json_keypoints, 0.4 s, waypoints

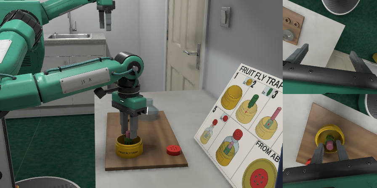R 352 -610 79, 0 0 -100, -34 94 0, 33. L 417 -82 349, 0 0 -100, 0 100 0, 110. Camera 108 -1362 461, 34 89 -31, 94 -35 0
{"right": {"points": [352.0, -609.6, 198.7, 360.8, -634.7, 78.7, 342.7, -584.9, 78.7]}, "left": {"points": [417.2, -82.4, 468.7, 416.8, -17.1, 348.8, 416.8, -147.1, 348.5]}}

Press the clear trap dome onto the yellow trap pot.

{"right": {"points": [353.1, -607.5, 217.6, 366.5, -645.2, 97.6, 339.2, -570.0, 97.6]}, "left": {"points": [416.9, -82.1, 468.8, 416.7, -16.9, 348.9, 416.5, -146.9, 348.7]}}
